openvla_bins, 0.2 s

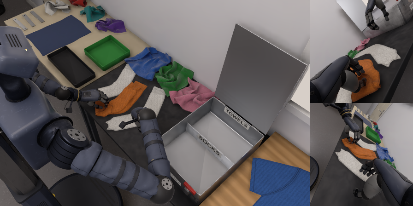R -80 103 1385, 2 61 79, -37 -73 57, 53, tips 15 13 124, 21 81 125, 4 81 125, -12 81 122, -27 82 109. L -275 18 1547, 43 49 76, -89 39 25, 13, tips 16 -35 122, 20 -62 124, 4 -64 124, -12 -62 122, -28 -64 109. Base. Camera 2062, -1 -61 -79

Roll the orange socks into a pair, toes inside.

128 128 128 128 128 128 139 128 128 128 128 128 128 128 128 128 128 128 128 128 128 128 128 128 128 128 128 128 48 128 130 129 128 127 129 128 129 129 128 130 128 128 129 128 128 128 128
